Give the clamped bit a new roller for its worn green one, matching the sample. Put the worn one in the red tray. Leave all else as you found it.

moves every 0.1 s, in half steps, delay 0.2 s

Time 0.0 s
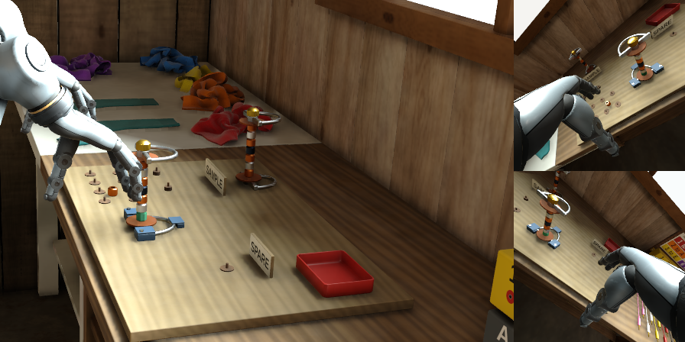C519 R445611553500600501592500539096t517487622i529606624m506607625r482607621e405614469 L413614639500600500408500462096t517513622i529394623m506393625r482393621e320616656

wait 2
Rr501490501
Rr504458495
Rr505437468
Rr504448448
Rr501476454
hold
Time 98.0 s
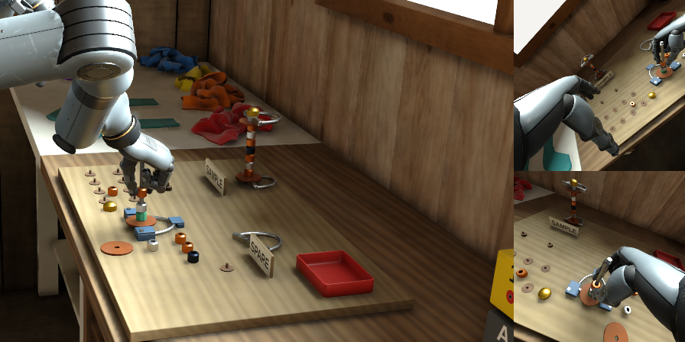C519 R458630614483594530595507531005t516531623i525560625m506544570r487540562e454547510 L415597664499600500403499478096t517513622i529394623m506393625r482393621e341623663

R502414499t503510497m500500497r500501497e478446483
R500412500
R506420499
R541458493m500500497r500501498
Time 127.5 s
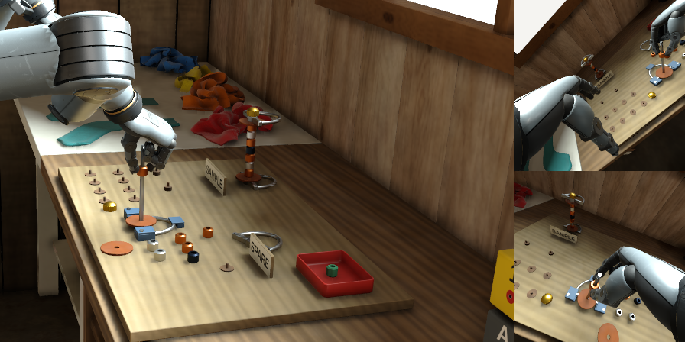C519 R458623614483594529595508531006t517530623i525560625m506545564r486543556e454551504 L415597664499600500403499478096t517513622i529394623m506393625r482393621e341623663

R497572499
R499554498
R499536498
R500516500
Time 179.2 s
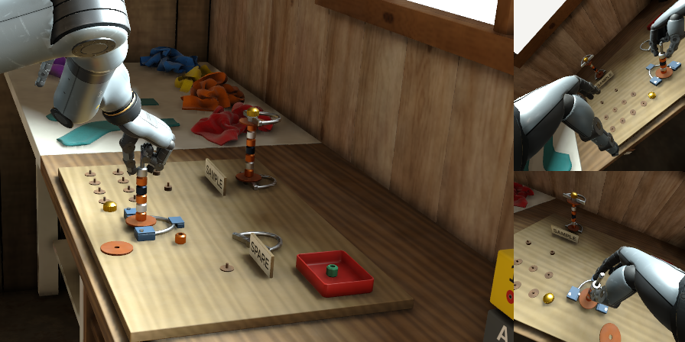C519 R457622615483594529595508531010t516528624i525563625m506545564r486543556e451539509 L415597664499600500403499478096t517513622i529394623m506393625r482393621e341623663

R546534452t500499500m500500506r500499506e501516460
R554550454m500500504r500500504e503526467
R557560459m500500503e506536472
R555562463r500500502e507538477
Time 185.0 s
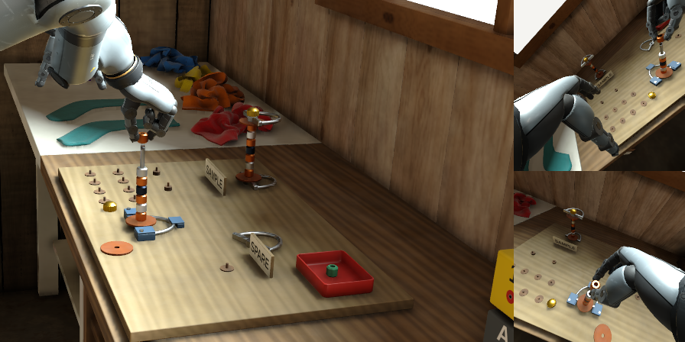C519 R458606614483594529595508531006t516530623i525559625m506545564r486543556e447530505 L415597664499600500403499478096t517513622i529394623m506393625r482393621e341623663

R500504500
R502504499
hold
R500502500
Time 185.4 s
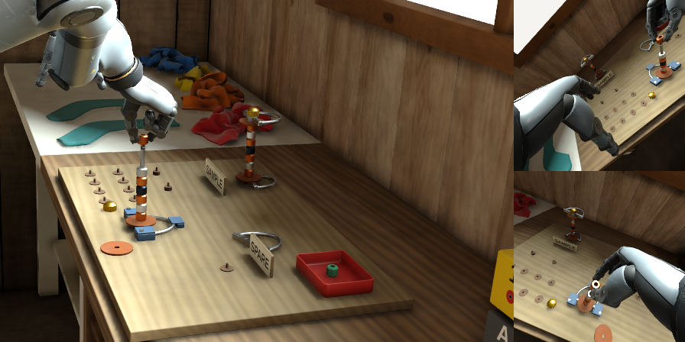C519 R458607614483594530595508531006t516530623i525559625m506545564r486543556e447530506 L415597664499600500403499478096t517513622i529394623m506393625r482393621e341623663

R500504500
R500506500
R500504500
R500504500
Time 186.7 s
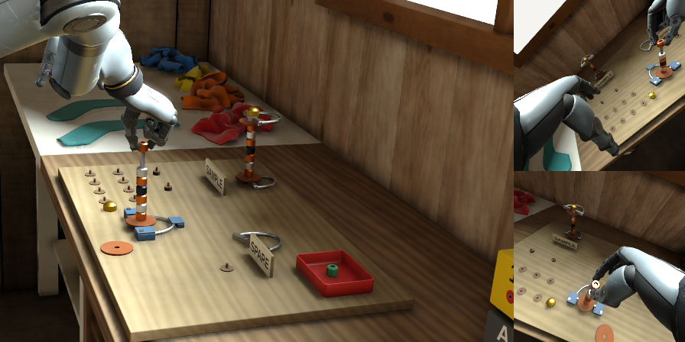C519 R458610614483594529595508531006t516530623i525559625m506545564r486543556e448532506 L415597664499600500403499478096t517513622i529394623m506393625r482393621e341623663

R500536500e510518508
R499532498e509518506
R499518498
hold
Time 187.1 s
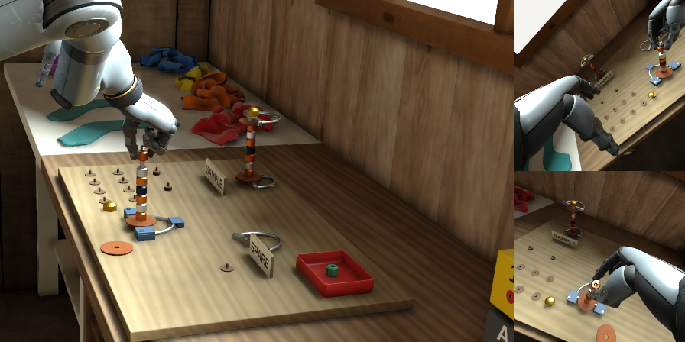C519 R458615615483594529595508531006t516530623i525559625m506545564r486543556e449534508 L415597664499600500403499478096t517513622i529394623m506393625r482393621e341623663

hold
hold
Rt504510498
hold
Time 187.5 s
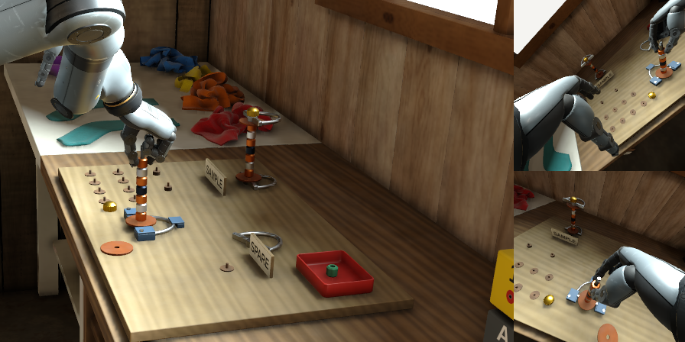C519 R458618614483594530595508531006t516530623i525559625m506545564r486543556e450536508 L415597664499600500403499478096t517513622i529394623m506393625r482393621e341623663

hold
Rt502505500i500498500m500498504
Rt501489502i501513503m500498522r500500502
Rt500472502i503536502m500516549r500499505
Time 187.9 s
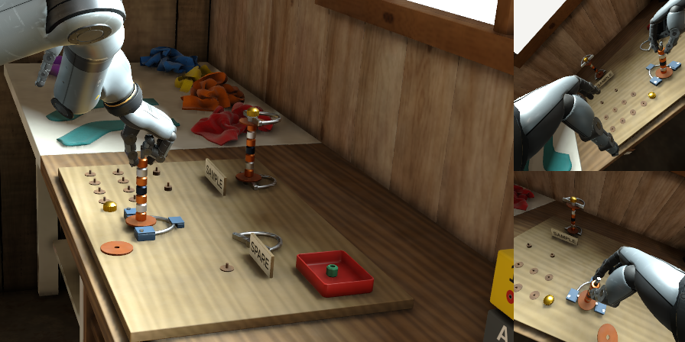C519 R458618614483594530595508531006t518530624i525559625m506545564r486543556e450536508 L415597664499600500403499478096t517513622i529394623m506393625r482393621e341623663

Rt499466500i503535501m500548554r500499505
Rt499468496i503532496m500563537r500497507
Rm500548513r500498506
Ri501510497
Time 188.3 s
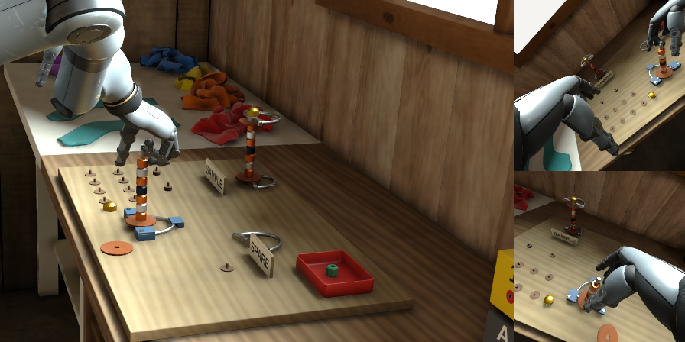C519 R458618614483594530595508531065t517501626i528594627m506571620r487542561e450536508 L415597664499600500403499478096t517513622i529394623m506393625r482393621e341623663

Rm500507499
R500496500t500502500i500498500m500499499
R500480500t500508501i499491501m500492499
R499460498t500512502i499488501m500489500
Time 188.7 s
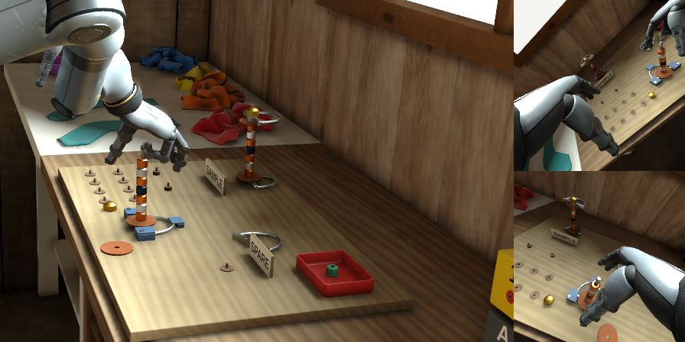C519 R458618614483594529595508531096t517488622i529605624m506606625r487540566e450536508 L415597664499600500403499478096t517513622i529394623m506393625r482393621e341623663

R496456490496506498500t500515501i499488500m500488500
R493470478491512496500t500513500i499489500m500488500
R487512461483522496500t500510500i499489500m500488500e490478514
R480560446477532493500t500502500i500498500m500498500e500494533
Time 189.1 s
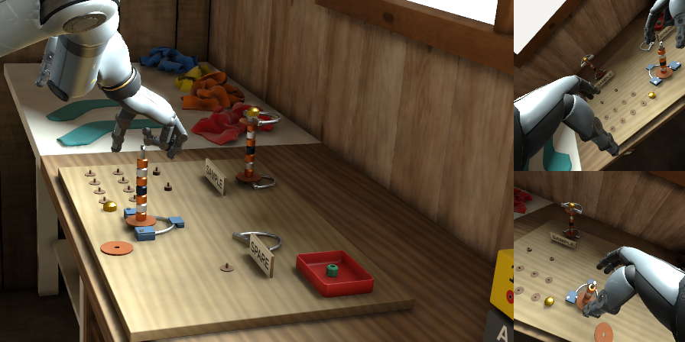C519 R457610613485595528596507528073t517502624i528591625m506593625r487540566e448532507 L415597664499600500403499478096t517513622i529394623m506393625r482393621e341623663

R478584438474536493500t500507500i500496500m500496500r500501499e506508548
R479586437474536493500t499503500m500496500r500501500e508516554
R481582439474534493500t500502500i500498500m500498500e507522560
R481578443474532493500t499500500i500499500m500499500r500500501e508528561
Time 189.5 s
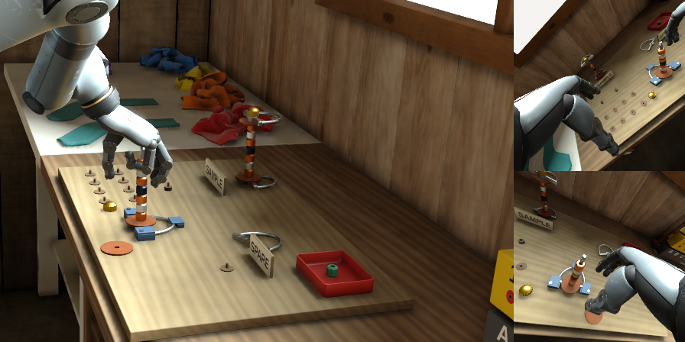C519 R454623601494599515600506504058t517510624i527584625m506586625r487540566e447530512 L415597664499600500403499478096t517513622i529394623m506393625r482393621e341623663

R485564462482522495500t500502500i500499500m500499500e506528548
R493544481492512498500t500506500i500497500m500496500r500500499e505522530
R497524492t500501500i500499500m500499500r500499500
Rt500498500i500501500
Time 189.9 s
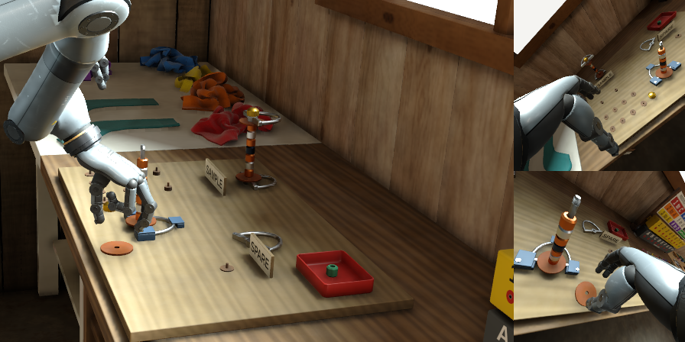C519 R451638590500600501599500484054t517512624i527582625m506583625r487541567e449536524 L415597664499600500403499478096t517513622i529394623m506393625r482393621e341623663

Rt500497500m500501500r500500501
hold
hold
hold
R500516504t500501500i500499500m500499500
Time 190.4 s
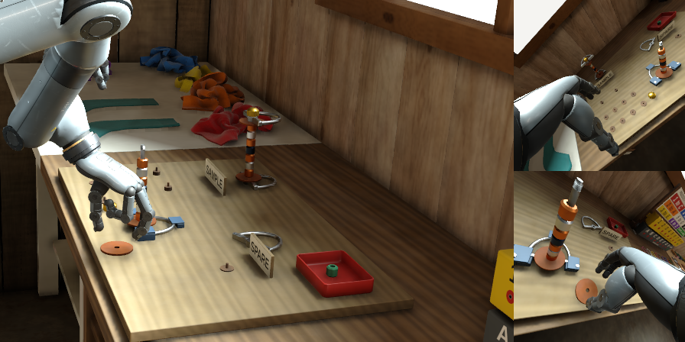C519 R451640590500600500598500483054t517512624i527582625m506582625r487540567e449537525 L415597664499600500403499478096t517513622i529394623m506393625r482393621e341623663

R500532507
R500532507
R500524504
R501514502
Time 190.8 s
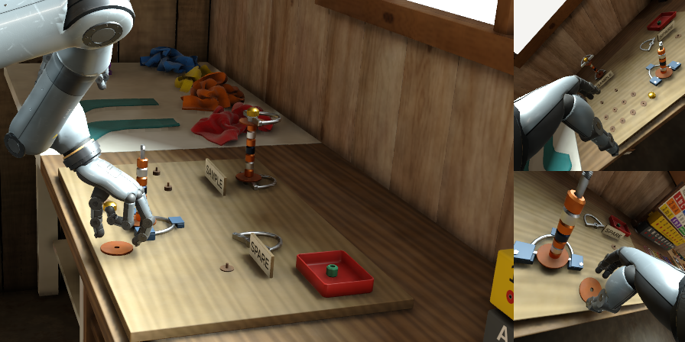C519 R451643590500600500598500483053t517512624i527581625m506582625r487540567e450540527 L415597664499600500403499478096t517513622i529394623m506393625r482393621e341623663

R499508498
hold
hold
hold
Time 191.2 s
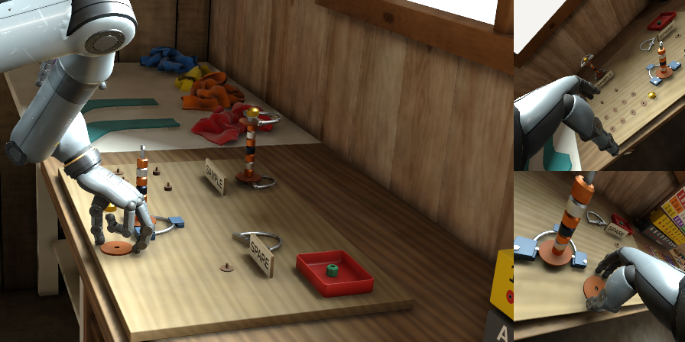C519 R451647591500600500599500483052t517513624i527581625m506581625r487540567e450542529 L415597664499600500403499478096t517513622i529394623m506393625r482393621e341623663

Rt500504500i500495500m500495500
hold
Rt500505500i500495500m500495500
Rt500504500i499495500m500495500
Rt500504500i499494500m500499500
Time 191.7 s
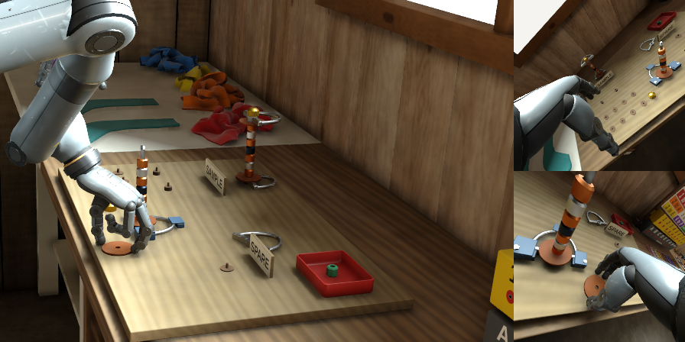C519 R451647591500600500599500483047t517515624i526578625m506578625r487540567e450543529 L415597664499600500403499478096t517513622i529394623m506393625r482393621e341623663

Rt500504500i499494500m500501500
Rt500505500i500499500
Rt500505500
Rt500502500i500497500m500499500
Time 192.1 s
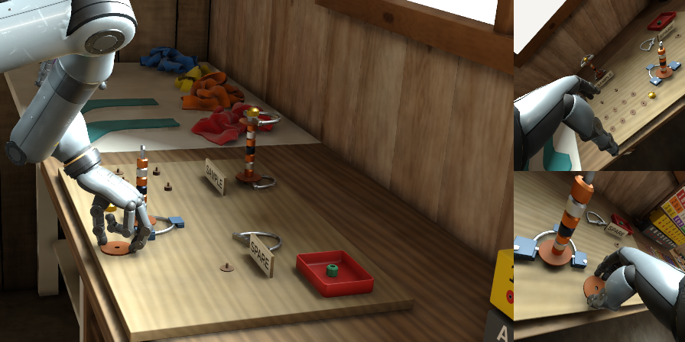C519 R451647591500600501599500483040t517518624i526572625m506576625r487540567e450542529 L415597664499600500403499478096t517513622i529394623m506393625r482393621e341623663

R500502500t501506499i499494499m500496499r500500499
Rt501510498i499491499m500494499r500500497
Rt501513497i499492498m500494498
Rr500500497
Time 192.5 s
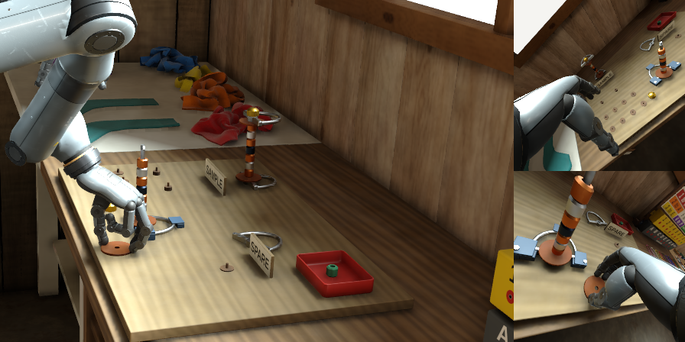C519 R451647591500600501599500483036t517520624i526571625m506576625r487540567e450542529 L415597664499600500403499478096t517513622i529394623m506393625r482393621e341623663

Rr500500497
Rr500500497
Rr500500497
hold
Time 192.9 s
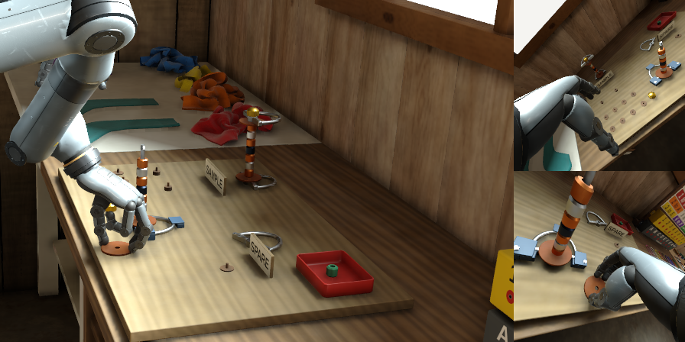C519 R451647591500600501598500483036t516520624i526570625m506575624r487540562e450542529 L415597664499600500403499478096t517513622i529394623m506393625r482393621e341623663

R500500500r500500497
R500496500
R500486500
R501470502r500501498
R507450507499494498500e490464485
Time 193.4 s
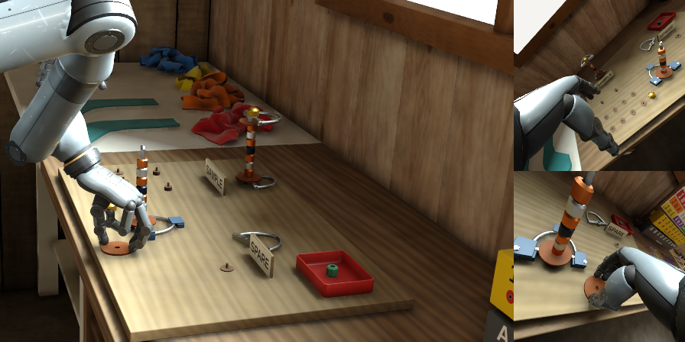C519 R451647591500600500599500483036t516520624i526570625m506575624r487540559e450542529 L415597664499600500403499478096t517513622i529394623m506393625r482393621e341623663

R515430516499482498500e486452474
R522418524500470500500r500502499e484450460
R528414530500464500500e485454453
R532412532500464500500e483460454
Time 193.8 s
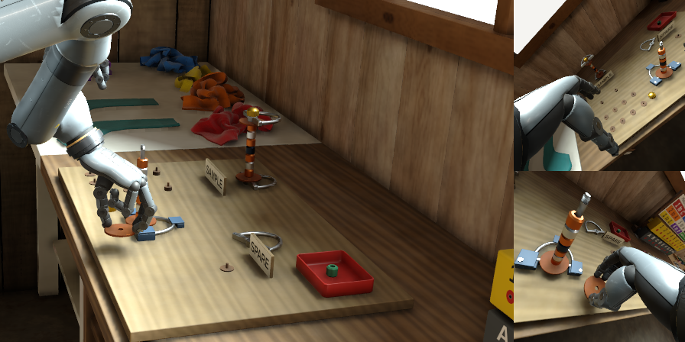C519 R452639592501600500599499486036t516520624i526570625m506575624r487541557e449535525 L415597664499600500403499478096t517513622i529394623m506393625r482393621e341623663

R533412534500464500500e484466456
R530416536500464500500e485472462
R525426536500464500500e487478472
R516444537500474500500
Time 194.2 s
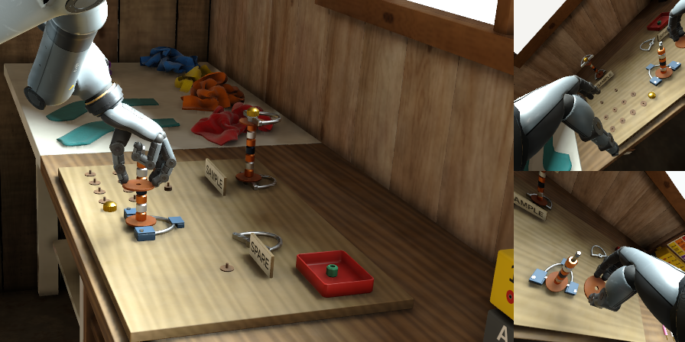C519 R459617600500600500599500516036t516520624i526570625m506575624r486543556e445527515 L415597664499600500403499478096t517513622i529394623m506393625r482393621e341623663

R503472536500488500500
R495492527
R496500512
R499500503
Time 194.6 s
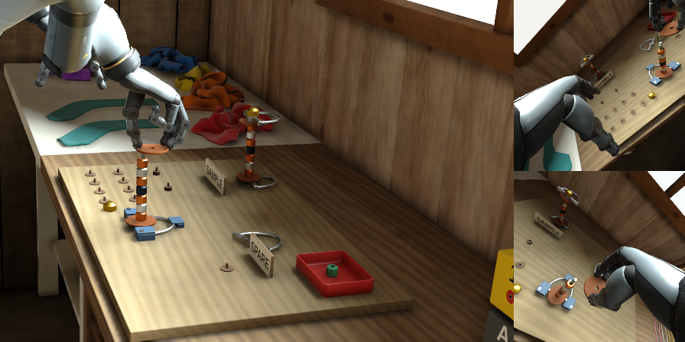C519 R462605607500600500594500534036t516520624i526570625m506575624r486543556e443523513 L415597664499600500403499478096t517513622i529394623m506393625r482393621e341623663

hold
hold
hold
hold
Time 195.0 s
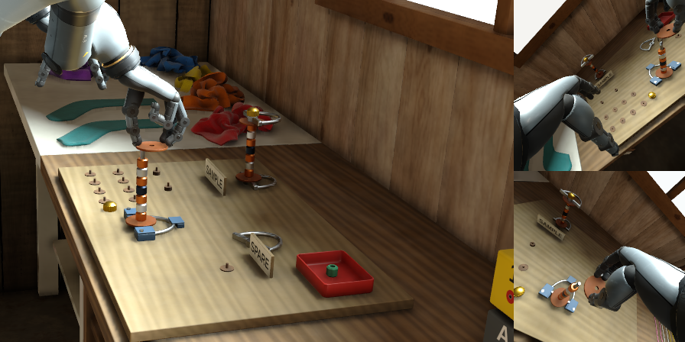C519 R461605609500600500594500534036t516520624i526570625m506575624r486543556e443524515 L415597664499600500403499478096t517513622i529394623m506393625r482393621e341623663

hold
hold
hold
R498500504
R494500509
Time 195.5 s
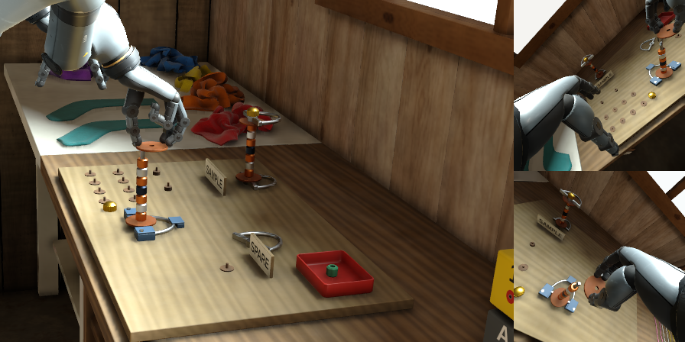C519 R461606609500600500594500534036t516520624i526570625m506575624r486543556e443524515 L415597664499600500403499478096t517513622i529394623m506393625r482393621e341623663

R492500510
R494500509
R494500509
R494500509
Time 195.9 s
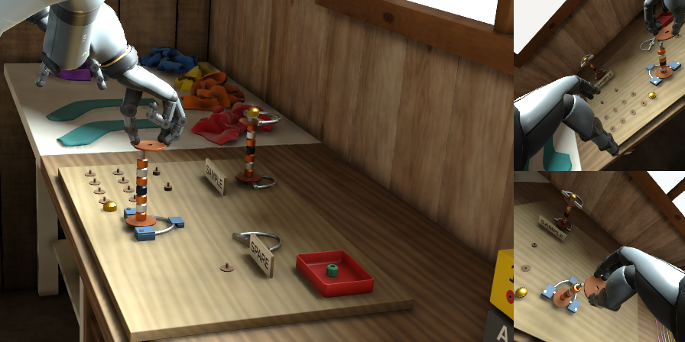C519 R460606611500600500594500534036t516520624i526570625m506575624r486543556e443524516 L415597664499600500403499478096t517513622i529394623m506393625r482393621e341623663

R494500509
R492500510
R493500511
R495500510
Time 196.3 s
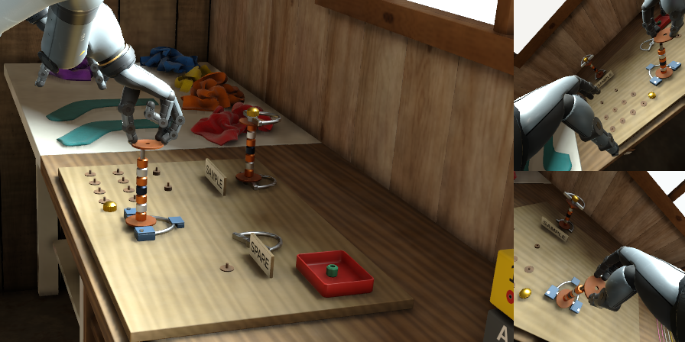C519 R459606613500600500594500534036t516520624i526570625m506575624r486543556e443524518 L415597664499600500403499478096t517513622i529394623m506393625r482393621e341623663

R494500509
R494498509
R494498509
R494500509
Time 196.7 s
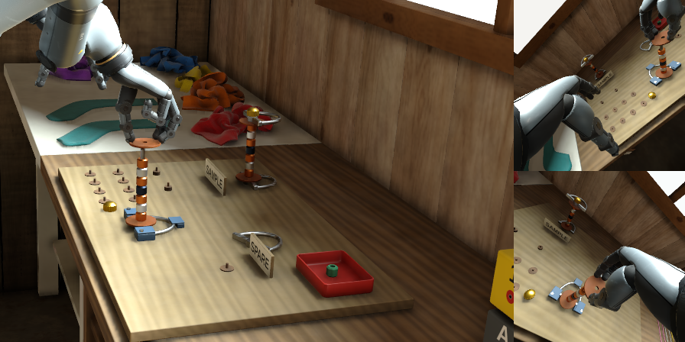C519 R457606615500600500594500534036t516520624i526570625m506575624r486543556e443524521 L415597664499600500403499478096t517513622i529394623m506393625r482393621e341623663

R494500509e495496510
R494502506e495496508
R499502503e498498504
R502502499
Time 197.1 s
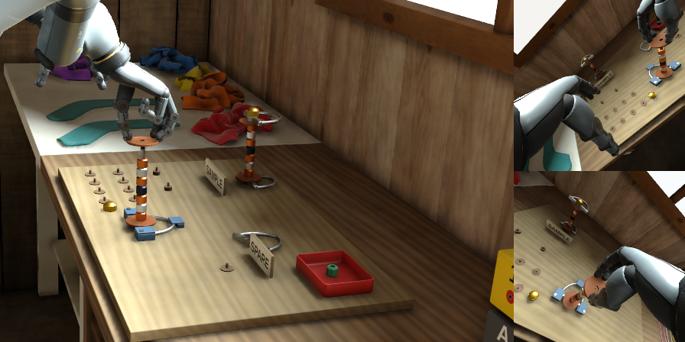C519 R456606617500600500594500534036t516520624i526570625m506575624r486543556e442524523 L415597664499600500403499478096t517513622i529394623m506393625r482393621e341623663

R503502498
R503504498
hold
R500504500
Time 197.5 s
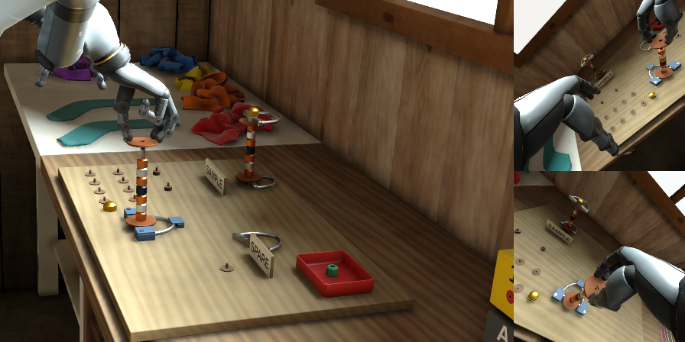C519 R456606617500600500594500534036t516520624i526570625m506575624r486543556e442524523 L415597664499600500403499478096t517513622i529394623m506393625r482393621e341623663

hold
R500504500
R500504500
R500506500
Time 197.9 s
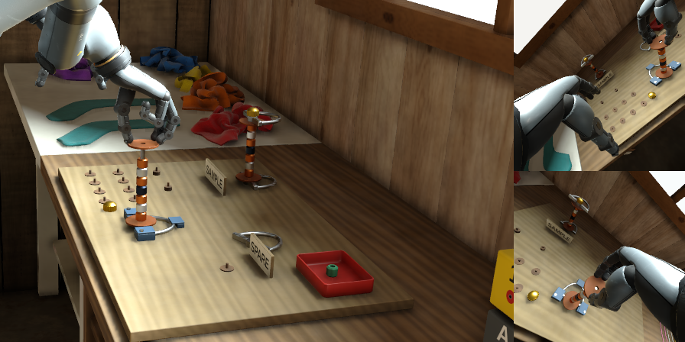C519 R457607617500600500594500534036t516520624i526570625m506575624r486543556e442524523 L415597664499600500403499478096t517513622i529394623m506393625r482393621e341623663

R498506501
R497508499
R499510498
R500508500
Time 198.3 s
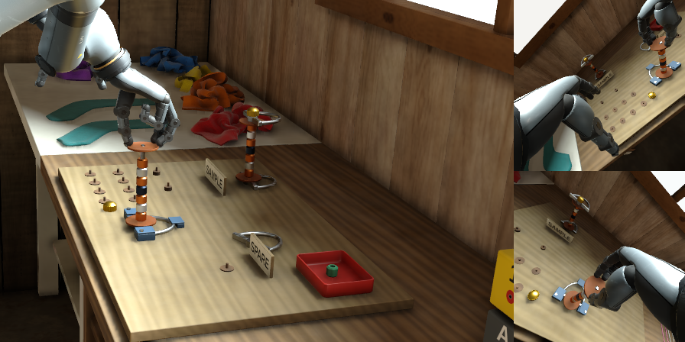C519 R457608617500600500594500534036t516520624i526570625m506575624r486543556e443525524 L415597664499600500403499478096t517513622i529394623m506393625r482393621e341623663

R500504500
hold
hold
R500502500
R500512500
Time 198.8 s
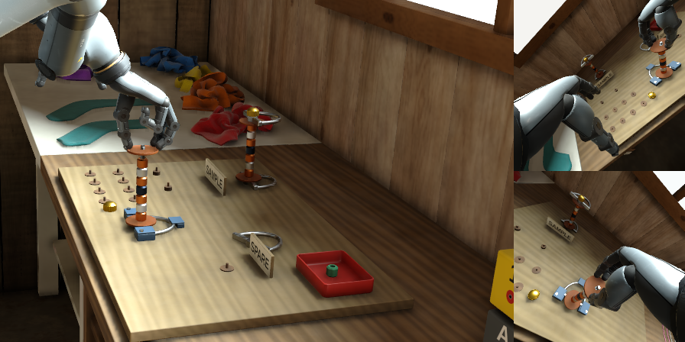C519 R457610617500600500594500534036t516520624i526570625m506575624r486543556e443525524 L415597664499600500403499478096t517513622i529394623m506393625r482393621e341623663

R499522498
R499516498
R500504500
hold
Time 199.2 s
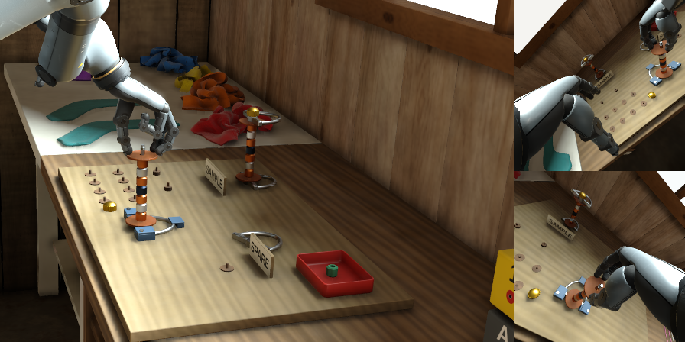C519 R456613617500600500594500534036t516520624i526570625m506575624r486543556e444527525 L415597664499600500403499478096t517513622i529394623m506393625r482393621e341623663

hold
R500498500t502511498i500494499m500495499r500499501
R500496500t501505499i500500499m500498500r500498504
Rt501498500i501506500m500502500r500498507
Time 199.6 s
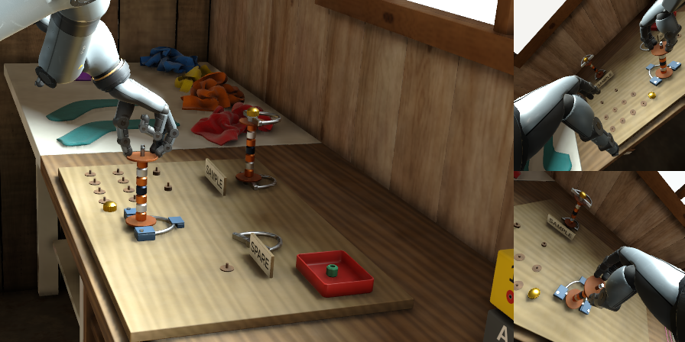C519 R456613617500600500594500534036t516520624i526570625m506575624r486543556e444527525 L415597664499600500403499478096t517513622i529394623m506393625r482393621e341623663

R500498500t501495500i501508500m500503500r500500507
Rt501494500r500500506
R500496500t500496500r500499504
R500482500
